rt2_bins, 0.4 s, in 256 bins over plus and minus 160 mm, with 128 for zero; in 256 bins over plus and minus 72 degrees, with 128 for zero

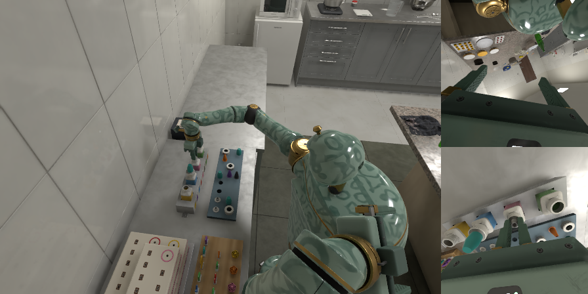R 515 -457 955, 0 1 -100, -37 -93 -1, 15. L 183 264 1436, -84 -25 -48, -5 -84 54, 110. Base. Camera 483 421 1846, -8 -72 -69, -99 11 0

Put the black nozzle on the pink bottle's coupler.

0 128 128 132 128 128 128 196 128 128 128 128 128 128 0 128 128 128
